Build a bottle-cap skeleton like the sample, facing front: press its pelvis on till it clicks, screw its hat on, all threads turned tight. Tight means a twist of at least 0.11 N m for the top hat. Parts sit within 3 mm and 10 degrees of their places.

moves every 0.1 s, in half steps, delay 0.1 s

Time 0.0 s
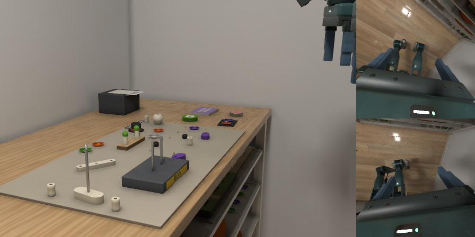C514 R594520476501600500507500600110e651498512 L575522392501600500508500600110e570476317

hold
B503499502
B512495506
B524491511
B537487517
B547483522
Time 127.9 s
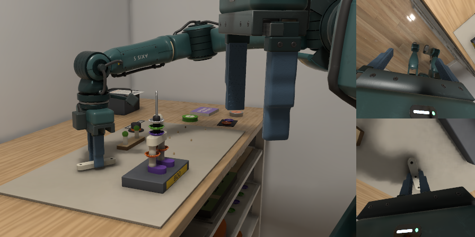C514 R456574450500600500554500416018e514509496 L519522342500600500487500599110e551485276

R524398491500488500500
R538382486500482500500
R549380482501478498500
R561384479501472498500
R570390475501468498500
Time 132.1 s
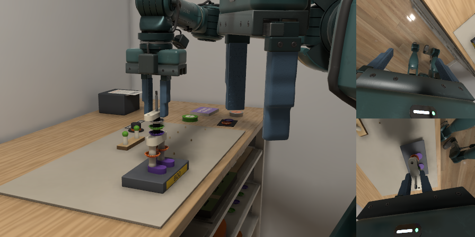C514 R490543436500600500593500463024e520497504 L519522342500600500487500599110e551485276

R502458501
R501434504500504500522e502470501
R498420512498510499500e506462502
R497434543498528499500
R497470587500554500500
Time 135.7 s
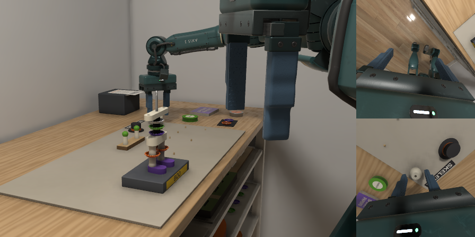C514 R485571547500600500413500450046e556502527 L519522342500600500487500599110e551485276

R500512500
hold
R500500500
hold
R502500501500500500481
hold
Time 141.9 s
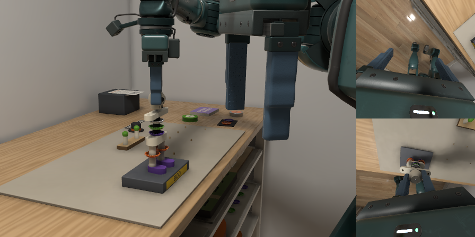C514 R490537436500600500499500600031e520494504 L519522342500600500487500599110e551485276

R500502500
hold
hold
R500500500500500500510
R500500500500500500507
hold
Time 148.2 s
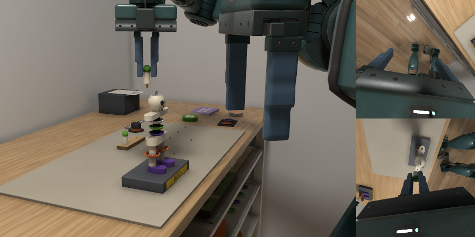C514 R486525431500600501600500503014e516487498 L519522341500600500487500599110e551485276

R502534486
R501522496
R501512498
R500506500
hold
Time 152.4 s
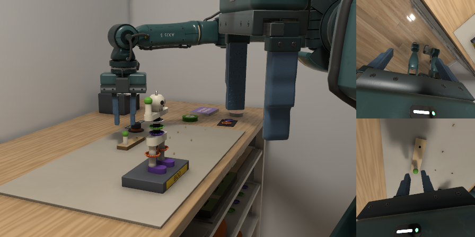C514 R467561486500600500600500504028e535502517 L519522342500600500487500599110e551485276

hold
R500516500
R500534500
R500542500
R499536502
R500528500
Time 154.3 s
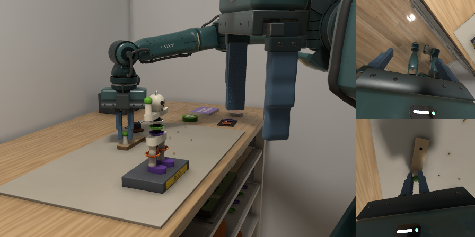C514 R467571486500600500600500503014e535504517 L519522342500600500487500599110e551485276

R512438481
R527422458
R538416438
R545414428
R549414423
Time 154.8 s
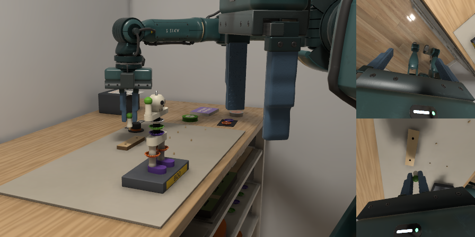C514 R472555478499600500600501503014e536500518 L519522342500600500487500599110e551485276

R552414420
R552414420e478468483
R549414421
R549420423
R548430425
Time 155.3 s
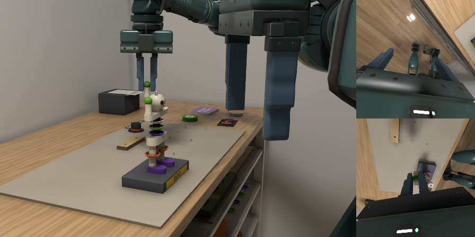C514 R486530456499600500600501503014e530492513 L519522342500600500487500599110e551485276

R539462439
R524510461
R512538481
R505538491
R501524496
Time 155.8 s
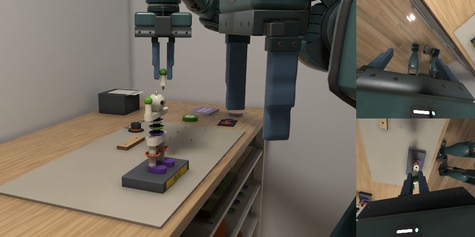C514 R493527445500600500600500503014e526491510 L519522342500600500487500599110e551485276

R501514498
R500508500
hold
hold
hold
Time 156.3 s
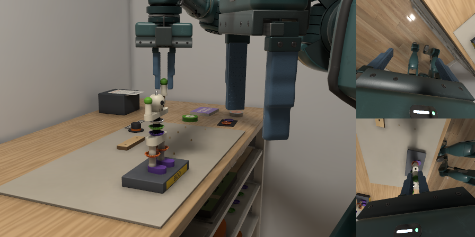C514 R493531444500600500600500503014e527492510 L519522342500600500487500599110e551485276

R500514500
R499526502
R499528502
R500522500
R501516498
R500514500
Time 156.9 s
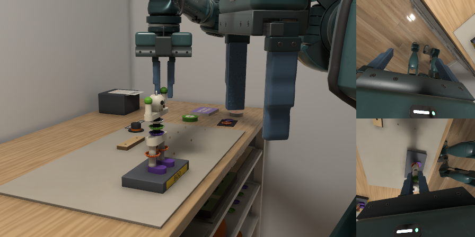C514 R493536444500600500600500503014e527494511 L519522342500600500487500599110e551485276

hold
hold
hold
R500500500500498500510
R500500500500498500507
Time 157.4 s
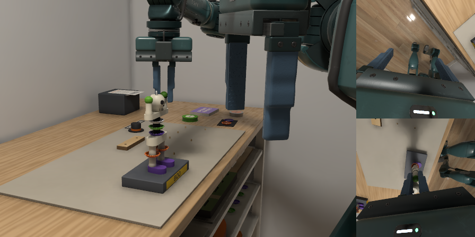C514 R493538444500600500600500503014e527495511 L519522342500600500487500599110e551485276

R500500500500500500500
hold
R500484500
R501458498e497476495
R496448513500500500521
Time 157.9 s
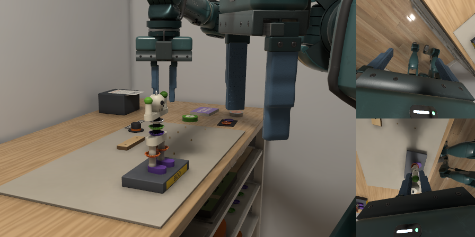C514 R493537444500600500600500504021e527495511 L519522342500600500487500599110e551485276

R489456543
R479486577
R469522601
R467548615
R466558619
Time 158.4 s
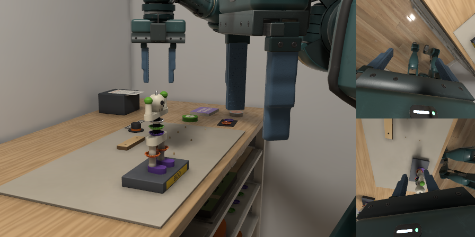C514 R489531458500600500600500504042e534493516 L519522342500600500487500599110e551485276

R466560619
R466562617
R466562617
R466562617
R466560617
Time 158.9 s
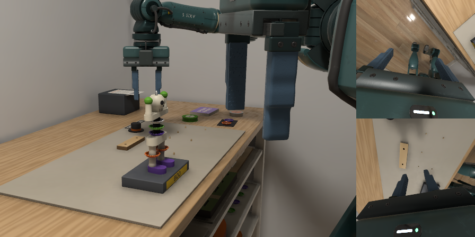C514 R480548492501600499600499504042e548499524 L519522342500600500487500599110e551485276

R465560615501500502500
R467556607
R471550596e485504495
R477540577e481502492
R481528557
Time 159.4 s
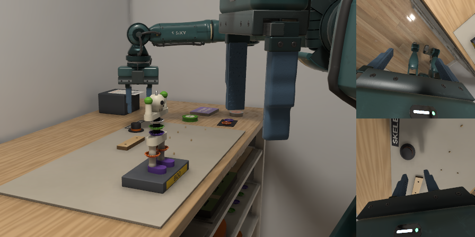C514 R472563520500600499600500504042e546501523 L519522342500600500487500599110e551485276

R485520537
R491512522
R495506509
hold
hold
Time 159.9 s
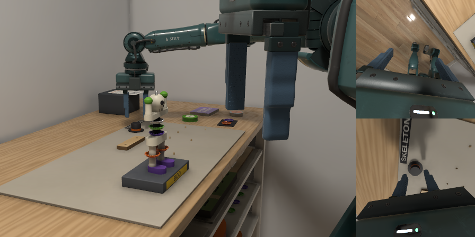C514 R469566528500600499600500504042e544502522 L519522342500600500487500599110e551485276

hold
R498520501
R498538501
R498542501
R500528500
R500514500
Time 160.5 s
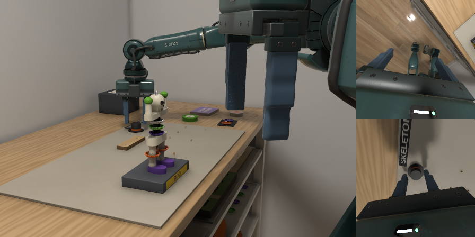C514 R469572528500600500600500504042e543504522 L519522342500600500487500599110e551485276

hold
hold
hold
R500500500500500500478
hold
hold
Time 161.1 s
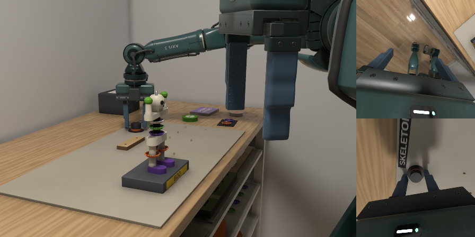C514 R469574528500600500600500504036e543504521 L519522342500600500487500599110e551485276

hold
hold
hold
R500486494502498501500
R502464486502494501490
R507444464500478500500
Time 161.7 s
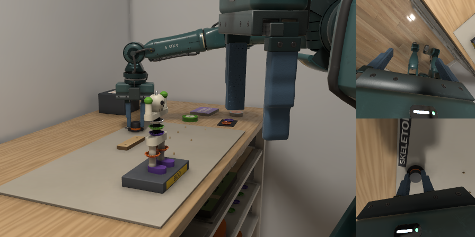C514 R469571526500600500600500506028e544503522 L519522342500600500487500599110e551485276

R513436431500456500500
R515434404500440500500
R518434393501434498500
R519434391499432498500
R517434388499432498500
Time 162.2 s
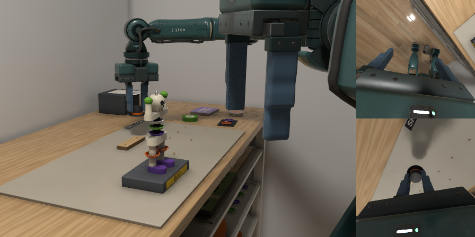C514 R473554503499600500585500553028e546500523 L519522342500600500487500599110e551485276

R517434388500432500500e476482489 Le500500500
R517434388500432500500e471480485
R519434389501430498500e459482477
R519436389499430498500e452480471
R519438389499432498500
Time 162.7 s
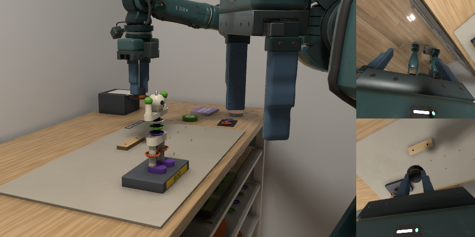C514 R478537475500600500537500593028e537495519 L519522342500600500487500599110e551485276

R517436388500432500500
R517446388500432500500
R518462393500434500500
R516478405500440500500
R514488419498450499500
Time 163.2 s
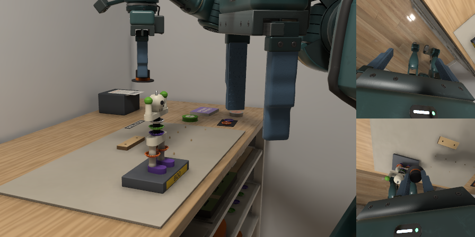C514 R483525447500600501478499598028e523490507 L519522342500600500487500599110e551485276

R510496438498462499500
R506500458500474500500e480490475
R504500474500484500500
R503498484500490500500
R500500492
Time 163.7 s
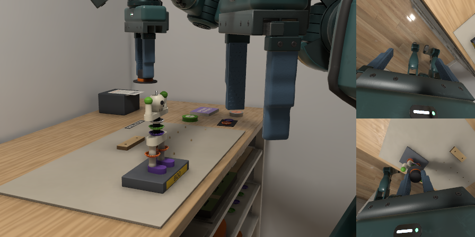C514 R484524436500600500456500590028e518489500 L519522342500600500487500599110e551485276

hold
hold
hold
R515502500
R529508500
R529514500
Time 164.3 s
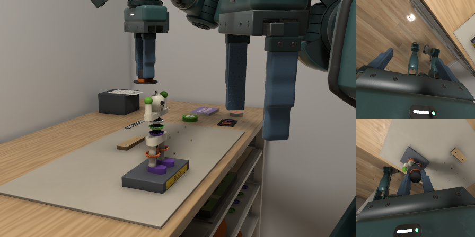C514 R485524436500600500456500590028e518489501 L519522342500600500487500599110e551485276

R519518499
R508518500
R502514501
R500512500
R500510500
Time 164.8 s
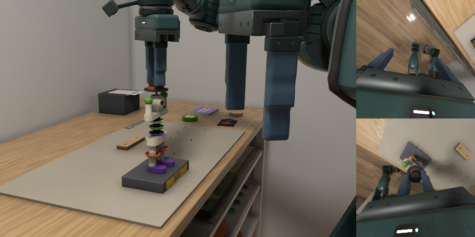C514 R490528436500600500456500590028e520491503 L519522342500600500487500599110e551485276

R500508500
hold
hold
R498504499500534500500
R498504499500570500500
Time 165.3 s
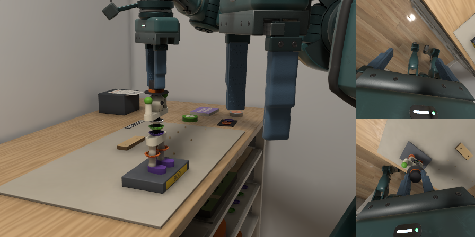C514 R490529436500600500458500591028e520491503 L519522342500600500487500599110e551485276

R498504499500592500500
R500504500500602500500e503492503
R500504500498606499500
R498504499498608499500
R499504498498608499500
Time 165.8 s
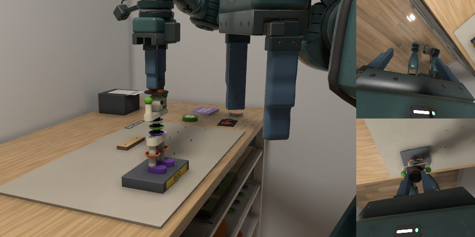C514 R490529436500600500541500591028e520490503 L519522342500600500487500599110e551485276

R499502498498608499500e504488501
R499502498498608499500
R499502498498608499500
R499502498498608499500
R499502498498608499500
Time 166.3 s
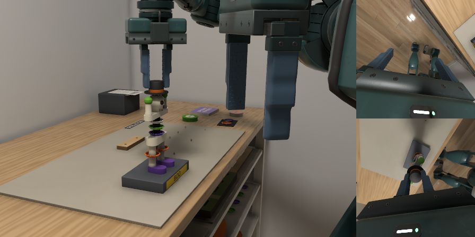C514 R490529436500600501600500508028e520488503 L519522342500600500487500599110e551485276

R499502498498608501500
R499502498498608501500e504488501
R497502497498608499500
R497502497498608499500
R497502497498608499500
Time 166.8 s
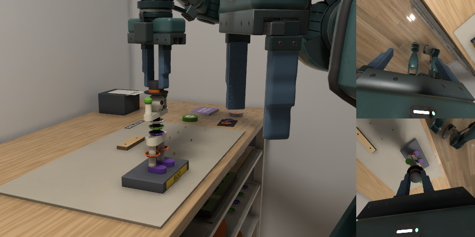C514 R490529436500600500571500429028e521486503 L519522342500600500487500599110e551485276

R499502498498608501500
R497502497498608501500e506486502
R496502499498608499500
R496502499498608499500
R499502498498608499500
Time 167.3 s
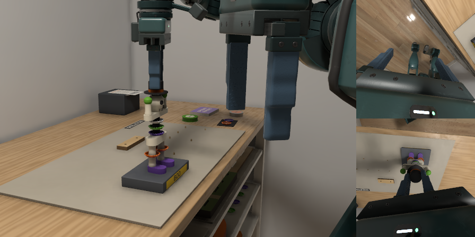C514 R490529436500600500482501402028e522483503 L519522342500600500487500599110e551485276

R499502498498608499500
R498502499498608501500
R498502499498608501500e506488502
R498502499498606499500
R498502499498596499500
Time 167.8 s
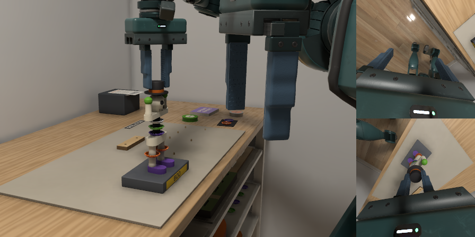C514 R490529436500600501405501467028e522481503 L519522342500600500487500599110e551485276

R498502499498582501500
R498502499499550502500
hold
hold
hold
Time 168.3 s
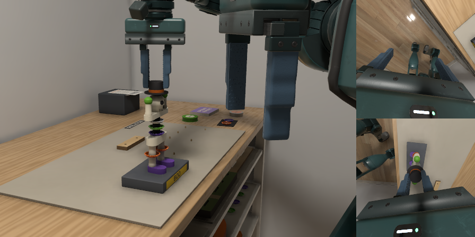C514 R490529436500600500400500506028e523480503 L519522342500600500487500599110e551485276

R498502499499500502510
R498502499499500502508
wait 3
R499500502500498500500
R499500502500480500500
R500500500500446500500
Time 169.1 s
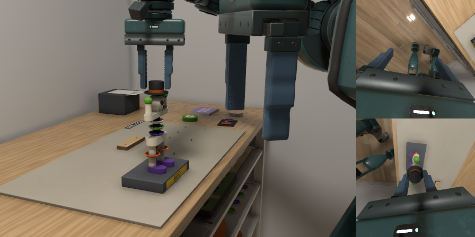C514 R490530436500600500400500506036e523480503 L519522342500600500487500599110e551485276

R500500500500414500500
R500500500500398500500e499506502
R500500500499390502500
R500500500501388502500
R500500500502388501500
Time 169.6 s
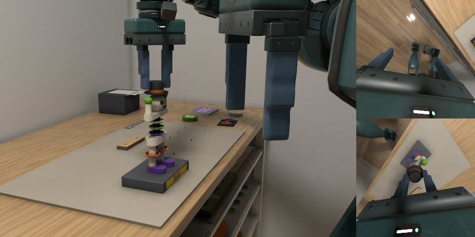C514 R490530436500600500429500429036e522483504 L519522342500600500487500599110e551485276

R500500500502388501500e498504499
R500500500500388500500
R500500500500388500500
R500500500500388500500
R500500500499388502500
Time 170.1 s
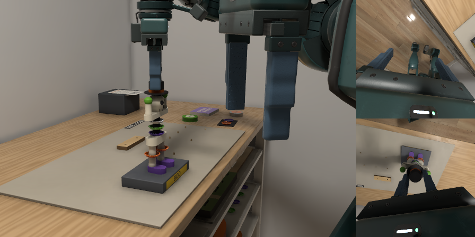C514 R490530436500600500512500401036e521485503 L519522342500600500487500599110e551485276

R500500500499388502500e500502500
R500500500502388501500
R500500500502388501500
R500500500500388500500
R500500500500388500500
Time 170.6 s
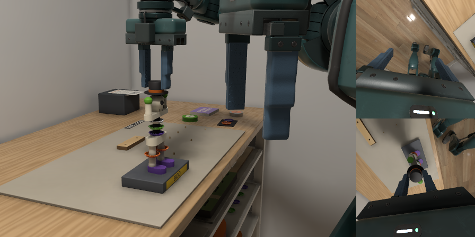C514 R490529436500600500594500467036e521487503 L519522342500600500487500599110e551485276

R500500500500388500500
R500500500500388500500e500502500
R500500500500388500500
R500500500501388502500
R500500500501388502500
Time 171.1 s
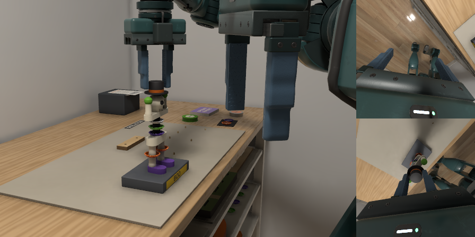C514 R490529436500600500584500554036e520488503 L519522342500600500487500599110e551485276

R500500500500386500500
R500500500500386500500e500502500
R500500500500394500500
R500500500502406501500
R500500500502432501500
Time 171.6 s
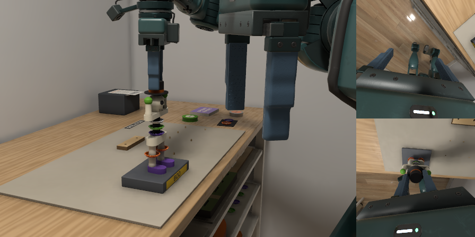C514 R490529436500600500499500600036e520490503 L519522342500600500487500599110e551485276

R500502500500466500500
hold
R500500500
R500498500500500500487
hold
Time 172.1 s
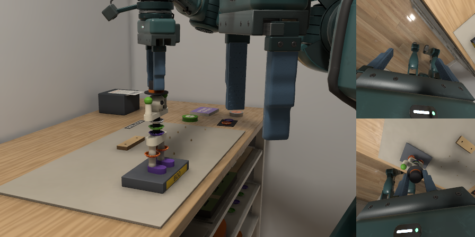C514 R490530436500600500468500595036e520491503 L519522342500600500487500599110e551485276

R500500500
hold
R500500500500520500500
R500500500500554500493
R500500500500584500500
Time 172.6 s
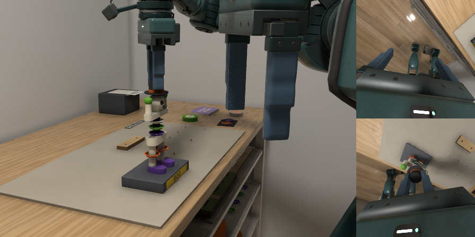C514 R490529436500600500478500598029e520491503 L519522342500600500487500599110e551485276

R500500500500602500500e502490501
R500500500498610499504
R500500500498612499500
R501500498498612499500
R501500498498612499500e502492501
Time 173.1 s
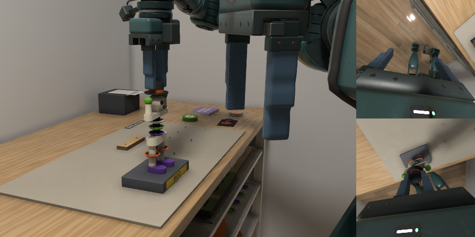C514 R490529436500600500558500582029e520490503 L519522342500600500487500599110e551485276

R501500498498612499500
R501500498498612499500
R499500498498612499500e504488501
R499500498498612499500
R499500498498614501500
